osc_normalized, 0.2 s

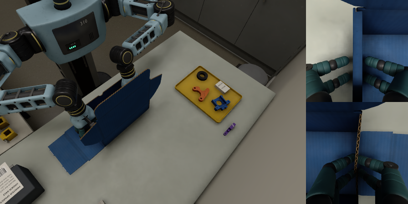R 490 -205 23, 26 3 -96, 9 -100 -1, 0, tips 19 -7 130, 19 5 120, -19 7 128, -19 -7 128. L 486 32 10, 38 2 -92, 5 -100 0, 25, tips 19 20 108, 19 -21 108, -19 -21 108, -19 21 108. Base. Camera 831 -254 739, -34 38 -86, 68 73 6

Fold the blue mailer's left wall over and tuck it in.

[0.000, 0.000, 0.000, 0.000, 0.000, 0.000, 1.00, 0.000, 0.000, 0.000, 0.000, 0.000, 0.000, 0.000, 0.000, 0.000, 0.000, 0.000, 0.000, 0.002, -0.022, 0.026, 0.000, 0.000, 0.000, 0.52, 0.000, 0.000, 0.000, 0.000, 0.000, 0.000, 0.000, 0.006, 0.003, 0.000, 0.000, 0.000, 0.000, 0.000, 0.000]
